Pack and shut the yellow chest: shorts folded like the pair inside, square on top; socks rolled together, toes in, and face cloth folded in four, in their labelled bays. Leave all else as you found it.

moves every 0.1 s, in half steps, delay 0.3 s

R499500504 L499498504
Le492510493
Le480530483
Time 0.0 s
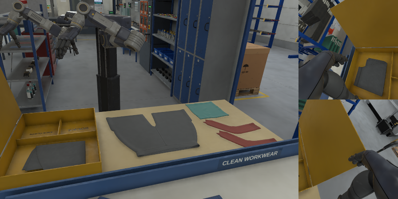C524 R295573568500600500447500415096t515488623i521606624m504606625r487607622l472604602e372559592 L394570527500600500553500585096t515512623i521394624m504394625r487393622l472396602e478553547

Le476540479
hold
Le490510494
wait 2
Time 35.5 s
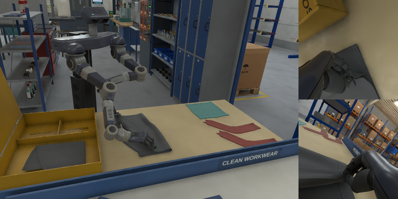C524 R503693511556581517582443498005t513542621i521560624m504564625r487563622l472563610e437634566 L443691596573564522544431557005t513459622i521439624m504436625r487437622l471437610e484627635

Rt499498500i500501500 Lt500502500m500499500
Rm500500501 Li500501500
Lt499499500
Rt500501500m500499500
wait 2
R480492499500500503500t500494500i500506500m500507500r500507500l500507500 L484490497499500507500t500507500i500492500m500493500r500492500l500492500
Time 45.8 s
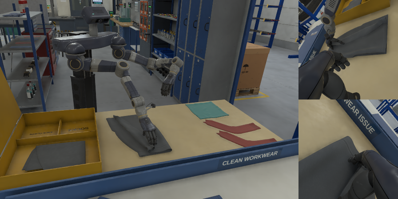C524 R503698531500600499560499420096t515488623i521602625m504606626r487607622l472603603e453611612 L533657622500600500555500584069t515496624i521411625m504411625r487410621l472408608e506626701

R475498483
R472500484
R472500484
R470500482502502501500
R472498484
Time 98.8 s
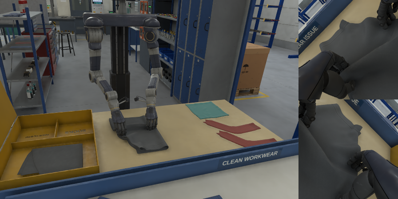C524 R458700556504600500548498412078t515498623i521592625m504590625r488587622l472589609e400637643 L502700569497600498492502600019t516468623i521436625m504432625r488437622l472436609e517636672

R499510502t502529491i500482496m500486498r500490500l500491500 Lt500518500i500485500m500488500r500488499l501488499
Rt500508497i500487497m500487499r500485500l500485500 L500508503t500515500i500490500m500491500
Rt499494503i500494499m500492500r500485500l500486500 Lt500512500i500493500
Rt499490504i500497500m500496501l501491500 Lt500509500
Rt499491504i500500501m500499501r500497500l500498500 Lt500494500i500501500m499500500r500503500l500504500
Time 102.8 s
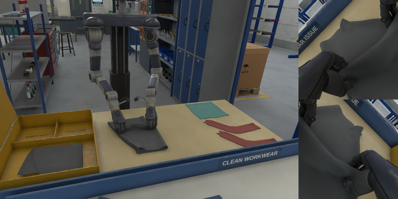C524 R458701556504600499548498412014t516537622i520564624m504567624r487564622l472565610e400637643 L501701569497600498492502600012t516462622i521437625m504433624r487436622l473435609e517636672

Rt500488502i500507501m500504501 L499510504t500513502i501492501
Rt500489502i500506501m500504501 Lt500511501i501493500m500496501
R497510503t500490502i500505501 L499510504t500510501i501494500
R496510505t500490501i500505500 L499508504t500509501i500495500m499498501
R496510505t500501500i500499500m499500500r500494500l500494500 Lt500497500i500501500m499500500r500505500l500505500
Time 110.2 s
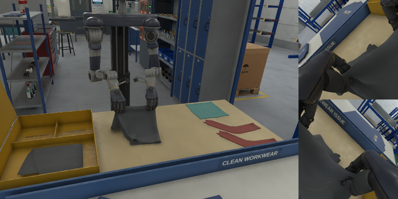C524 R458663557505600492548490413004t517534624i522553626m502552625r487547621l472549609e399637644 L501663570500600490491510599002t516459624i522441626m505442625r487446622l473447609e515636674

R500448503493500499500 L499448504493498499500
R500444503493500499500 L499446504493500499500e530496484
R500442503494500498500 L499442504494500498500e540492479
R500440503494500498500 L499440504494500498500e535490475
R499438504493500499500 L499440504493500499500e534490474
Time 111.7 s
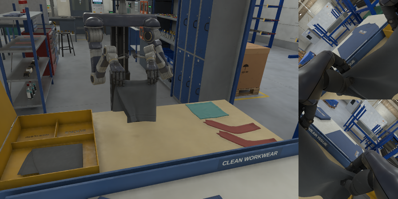C524 R459617557511596473546471416003t518534624i522553627m502552625r487546621l472549609e408636628 L501617570505596471492529595002t517459624i522441626m505442625r487446622l473447609e535627654

R500458503494500498500m503488494 L497458503496500499500
R500464503496500499500 L497464503496500499500
R497478503 L499478504
Rr501497499
hold
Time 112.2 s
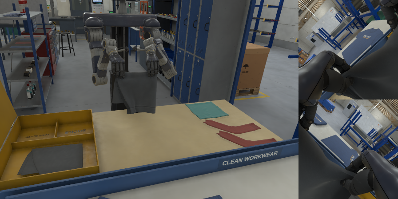C524 R459605557513594468546466418003t519535624i523554627m507552626r487546621l472549609e413634619 L501605570506594467492534594002t517459624i522441626m505442625r487446622l473447609e539622644

hold
Rr501497498
hold
hold
hold
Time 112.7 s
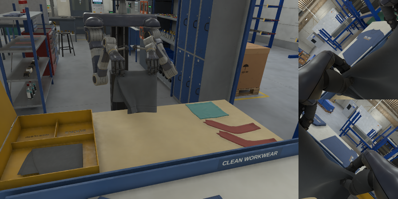C524 R459604557513594468546466418003t519534624i523553627m508552626r488545621l472549609e413633618 L501604570507594466492534594002t517459624i522441626m505442625r487446622l473447609e540621644

hold
hold
hold
hold
hold
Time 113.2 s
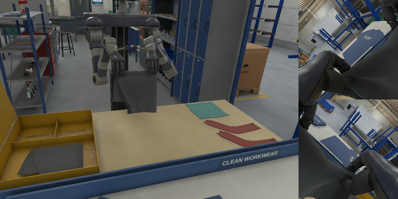C524 R459604557513594468546466418003t519534624i523553627m508552626r488545620l472549609e413633618 L501604570507594466492534594002t517459624i522441626m505442625r487446622l473447609e540621644

L499498502
hold
hold
hold
hold
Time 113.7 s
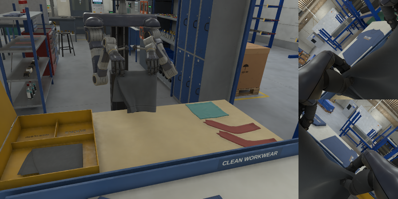C524 R459604557513594468546466418003t519534624i523553627m508552626r488545620l472549609e413633618 L501604570507594466492534594002t517459624i522441626m505442625r487446622l473447609e540621644

hold
hold
hold
hold
hold
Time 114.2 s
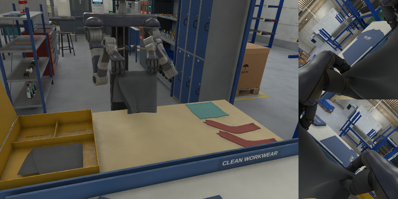C524 R459604557513594468546466418003t519534624i523553627m508552626r488545620l472549609e413633618 L501604570507594466492534594002t517459624i522441626m505442625r487446622l473447609e540621644

hold
hold
hold
hold
hold
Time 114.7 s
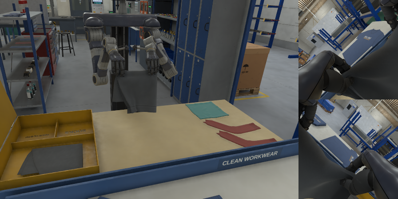C524 R459604557513594468546466418003t519534624i523553627m508552626r488545620l472549609e413633618 L501604570507594466492534594002t517459624i522441626m505442625r487446622l473447609e540621644

hold
hold
hold
B501497500
B504489500
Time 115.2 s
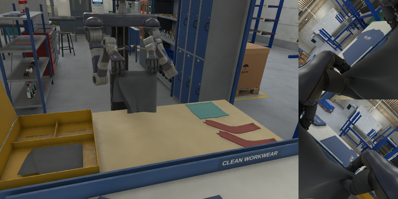C524 R459604557513594468546466418003t519534624i523553627m508552626r488545620l472549609e413633618 L501604570507594466492534594002t517459624i522441626m505442625r487446622l473447609e540621644

B507478499
B510467499
B513458499
B516450499
B518445498
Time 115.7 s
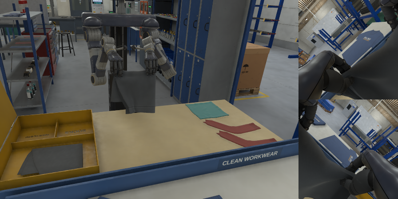C524 R453604553512594468546466418003t519534624i523553627m508552626r488545620l472549609e406633613 L495604566506594466492534594002t517459624i522441626m505442625r487446622l473447609e532621638

R500498503 B520441498
B520439499
B520439499
B519441498
B518444498
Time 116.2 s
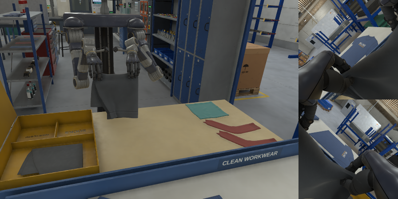C524 R425604533513594468545466418003t519534624i523553627m508552626r488545620l472549609e379633594 L467604546506594466493534594002t517459624i522441626m505442625r487446622l473447609e506621619

B516450499
B514457499
B511466499
B508477500
B504488500
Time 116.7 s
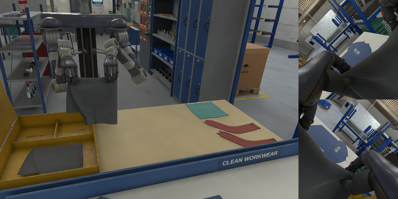C524 R397604515513594468545466417003t519534624i523553627m508552626r488545620l472549609e354633577 L440604527507594467494534594002t517459624i522441626m505442625r487446622l473447609e480621601

hold
hold
hold
hold
hold
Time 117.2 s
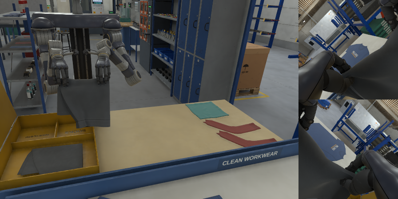C524 R393604512513594468545466417003t519534624i523553627m508552626r488545620l472549609e348633573 L435604524506594466493534594002t517459624i522441626m505442625r487446622l473447609e475622597

hold
hold
hold
hold
hold
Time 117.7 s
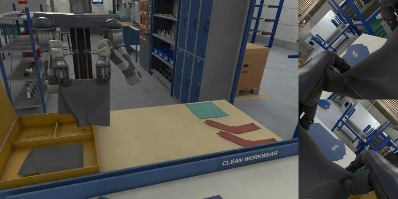C524 R392604511513594468545466417003t519534624i523553627m508552626r488545620l472549609e348633573 L435604524506594466494534594002t517459624i522441626m505442625r487446622l473447609e475621597

hold
hold
hold
hold
hold
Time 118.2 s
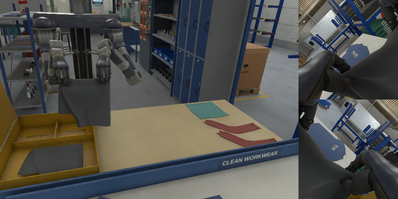C524 R393604512512594468545466417003t519534624i523553627m508552626r488545620l472549609e348633573 L435604524506594466494534594002t517459624i522441626m505442625r487446622l473447609e475621597

hold
hold
hold
hold
hold
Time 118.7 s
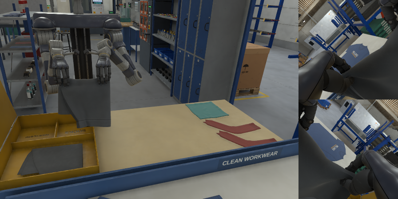C524 R393604512512594468545466417003t519534624i523553627m508552626r488545620l472549609e348633573 L435604524506594466494534594002t517459624i522441626m505442625r487446622l473447609e475621597

hold
hold
hold
hold
hold
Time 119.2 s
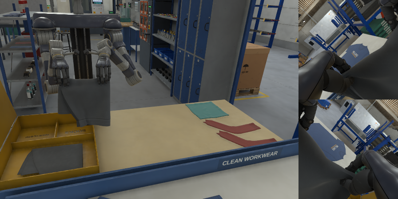C524 R393604512512594468545466417003t519534624i523553627m508552626r488545620l472549609e348633573 L435604524506594466494534594002t517459624i522441626m505442625r487446622l473447609e475621597

hold
hold
hold
hold
hold
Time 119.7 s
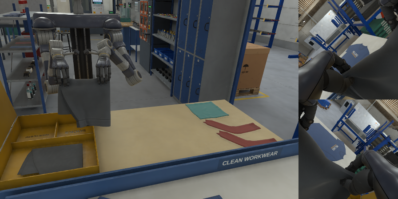C524 R393604512512594468545466417003t519534624i523553627m508552626r488545620l472549609e348633573 L435604524506594466494534594002t517459624i522441626m505442625r487446622l473447609e475621597

R492498488498500499500 L492498488498500499500
R487500473496500499500 L487500473496500499500
R482502463496502499500 L483502461496500499500
R480504459496502499500 L480502456494502498500
R477502453494502498500 L481500452493502499500
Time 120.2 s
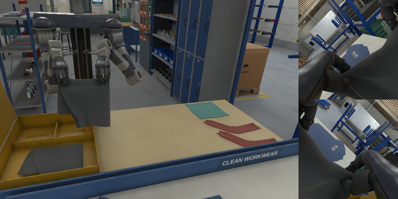C524 R392604508513593466544464418003t519534624i523553627m508552626r488545620l472549609e347633573 L434604521507594465494535593002t517459624i522441626m505442625r487446622l473447609e474621595

R477502451493502496500 L480500450493500499500
R477500448491502498500 L478500446493500499500
R475502446493502499500 L478502443491500498500
R476502445494502498500 L478502443491500498500e495482469
R476502445493502496500 L478502443491502498500
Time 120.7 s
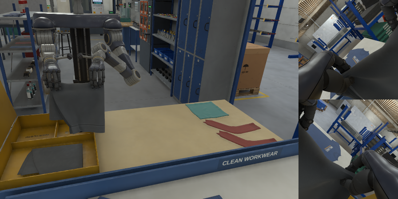C524 R386605495514591461542459419003t519535624i523554627m508552626r488545620l472549609e346633572 L428605506507592460495540592002t517459624i522441626m505442625r487446622l473447609e472618588

R477502448491500498500 L478502446493502499500
R477502451493500499500 L480500450494500498500
R478500455494502498500 L480500453494500498500
R479500458494502498500 L481500457493502499500
R482500463494502498500 L485500463493502499500t504464479
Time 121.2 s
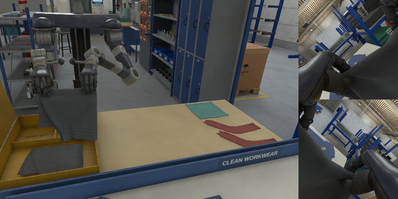C524 R380606479515589456541454421003t519535624i523554627m508552626r488545620l472549609e344632568 L422606490509589455496545589002t517459624i522441626m505442625r487446622l473447609e469614580

R487500470496502499500 L488500468494500498500
R495500485 L493498483
R497498497497500500500
L502496504499500502500
hold
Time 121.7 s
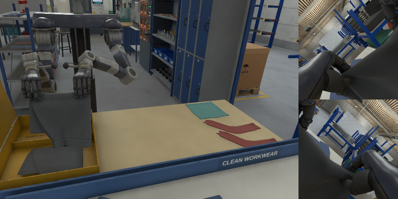C524 R375607469516587453539451422003t519535624i523554627m508552626r488545620l472549609e344631565 L418607480510587451498549587002t517459624i522441626m505442625r487446622l473447609e466611575

hold
hold
R502498504
R503498505 L502498504
hold
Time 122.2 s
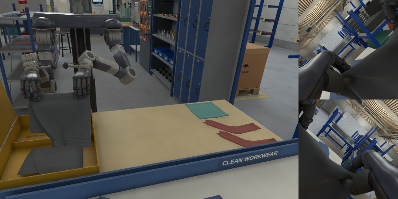C524 R375607469516587452539450423003t519535624i523554627m508552626r488545620l472549609e344631565 L418607480509587451498549587002t517459624i522441626m505442625r487446622l473447609e466611575

R502496504
hold
hold
hold
R495498488 L495498488498500499500
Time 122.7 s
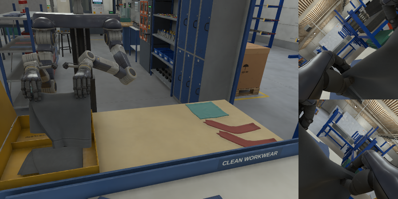C524 R376607469516587452539450423003t519535624i523554627m508552626r488545620l472549609e344631565 L419607480509587451498549587002t517459624i522441626m505442625r487446622l473447609e466611575

R491500471497500500500 L491500471496500499500
R486500461496500499500 L489500461496500499500e491482479
R486502458494500498500 L487502460496500499500e490480478
R486504456 L487502457496500499500e484482478
R486504456496502499500 L487504457493500499500e481484479
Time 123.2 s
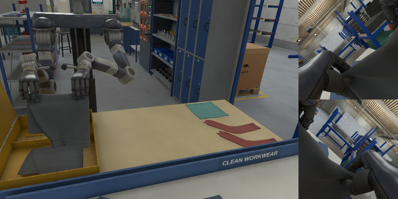C524 R374607463516586451540449423003t519535624i523554627m508552626r488545620l472549609e344630562 L417607474510586450498551586002t517459624i522441626m505442625r487446622l473447609e465609572

R487506454493502499500 L488506455493500499500
R490508454493500499500 L490510454493500499500
R491512452493500499500 L491512452493500499500
R492514451493500499500 L494514452493500499500
R495516454494500498500 L497514455494500498500
